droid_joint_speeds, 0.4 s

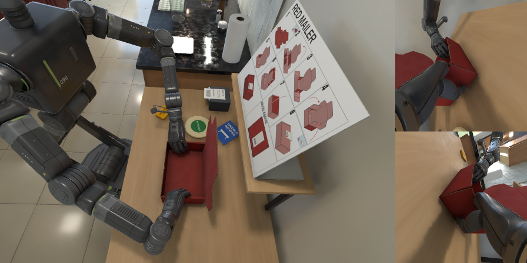R joints 50 22 -13 34 80 -90 -134, 578 -252 822, 40 34 -85, -36 91 20, 4, tips 16 40 122, 21 58 124, 5 58 124, -12 59 122, -27 61 110. L joints 66 28 -95 89 64 -24 -22, 494 -18 825, 36 -11 -93, -11 98 -15, 3, tips 14 -41 122, 20 -60 125, 5 -59 125, -12 -59 122, -27 -60 109. Torso joints 334. Base. Camera 636 -464 1647, -8 56 -82, 97 25 7

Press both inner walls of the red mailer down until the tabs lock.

[-0.13, 0.04, -0.14, 0.39, -0.22, 0.16, 0.16, 1.00, 0.000, 0.000, 0.000, 0.000, 0.000, 0.000, 0.000, 0.000, 0.000, 0.000, 0.000, 0.000, 0.000, 0.000, 0.000, 0.05, -0.08, -0.04, -0.04, -0.09, -0.25, 0.11, 1.00, 0.000, 0.000, 0.000, 0.000, 0.000, 0.000, 0.000, 0.000, 0.000, 0.000, 0.000, 0.000, 0.000, 0.000, 0.000, 0.000, 0.000, 0.000, 0.000]
